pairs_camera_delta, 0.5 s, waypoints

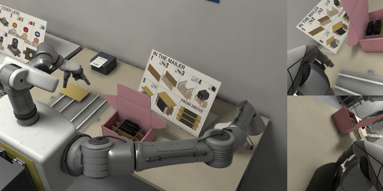R 346 206 1512, 3 42 91, -99 -13 9, 54, tips 11 1 134, 16 97 136, 7 47 72, -11 44 64. L -334 -54 1625, 2 73 68, -97 17 -15, 71, tips 9 9 133, 17 -110 135, 7 -47 80, -11 -43 71. Base. Camera 1257, -1 -73 -68

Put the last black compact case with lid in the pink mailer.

R: position x=-1 y=-31 z=-29 rotation rx=+0.0 ry=+0.5 rz=+0.4 grip=-15 thumb thumb_x=+1 thumb_y=+24 thumb_z=+0 index index_x=+1 index_y=-22 index_z=-1 middle middle_x=+0 middle_y=+1 middle_z=-4 ring ring_x=+0 ring_y=+2 ring_z=-4 | L: position x=+0 y=+0 z=+0 grip=-1 thumb thumb_x=+0 thumb_y=+0 thumb_z=+0 index index_x=+0 index_y=+1 index_z=+0 middle middle_x=+0 middle_y=+0 middle_z=+0 ring ring_x=+0 ring_y=+0 ring_z=+0 | base forward=+0 left=+0 turn_left=+0.0
